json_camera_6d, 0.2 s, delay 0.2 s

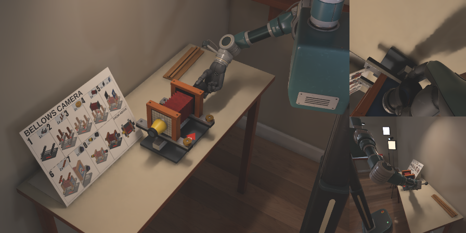R 91 -105 1845, -60 53 -60, 0 75 66, 41, tips 15 17 124, 24 73 125, 7 74 125, -10 43 56, -22 42 51. Base. Camera 1293, 0 -74 -67
{"arm": {"position": [0.091, -0.105, 1.845], "rotation": [-0.798, -0.398, 0.452, -0.002, 0.752, 0.659], "gripper": 0.041, "thumb": [0.015, 0.017, 0.124], "index": [0.024, 0.073, 0.125], "middle": [0.007, 0.074, 0.125], "ring": [-0.010, 0.043, 0.056], "little": [-0.022, 0.042, 0.051]}, "base": [0.000, 0.000, 0.000]}

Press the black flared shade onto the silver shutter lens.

{"arm": {"position": [0.083, -0.100, 1.839], "rotation": [-0.795, -0.399, 0.457, 0.000, 0.753, 0.658], "gripper": 0.026, "thumb": [0.018, 0.049, 0.116], "index": [0.022, 0.056, 0.121], "middle": [0.006, 0.056, 0.119], "ring": [-0.010, 0.042, 0.056], "little": [-0.021, 0.041, 0.052]}, "base": [0.000, 0.000, 0.000]}
